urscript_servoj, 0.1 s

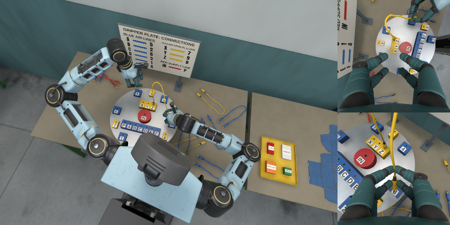R joints 68 26 -79 124 47 -72 133, 406 80 982, 39 50 -77, 79 -61 1, 0, tips 18 -5 131, 19 7 130, -19 13 131, -19 -9 131. L joints 100 70 -68 110 110 -103 67, 424 268 1154, 12 -23 -96, -93 -36 -3, 23, tips 19 20 131, 19 -19 131, -19 -20 131, -19 19 131. Torso joints 704. Base. Camera -13 -27 1939, 41 11 -91, 39 -92 7
servoj([1.1921, 0.4562, -1.3850, 2.1629, 0.8210, -1.2611, 2.3288]) # right
rq_move(255) # right
set_thumb([0.018, -0.005, 0.131]) # right
set_index([0.019, 0.007, 0.130]) # right
set_middle([-0.019, 0.013, 0.131]) # right
set_ring([-0.019, -0.009, 0.131]) # right
servoj([1.7414, 1.2258, -1.1953, 1.9267, 1.9147, -1.7907, 1.1644]) # left
rq_move(203) # left
set_thumb([0.019, 0.020, 0.131]) # left
set_index([0.019, -0.019, 0.131]) # left
set_middle([-0.019, -0.020, 0.131]) # left
set_ring([-0.019, 0.019, 0.131]) # left
set_torso([0.704])
set_base([0.000, 0.000, 0.0000])

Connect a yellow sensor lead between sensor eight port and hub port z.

servoj([1.1275, 0.6591, -1.3801, 2.2647, 0.8435, -0.9482, 2.0900]) # right
set_thumb([0.019, 0.017, 0.117]) # right
set_index([0.019, -0.026, 0.108]) # right
set_middle([-0.019, -0.021, 0.109]) # right
set_ring([-0.019, 0.023, 0.109]) # right
servoj([1.7425, 1.2249, -1.1950, 1.9259, 1.9143, -1.7925, 1.1647]) # left
rq_move(202) # left
set_index([0.019, -0.020, 0.131]) # left
set_base([0.000, 0.000, -0.0005])
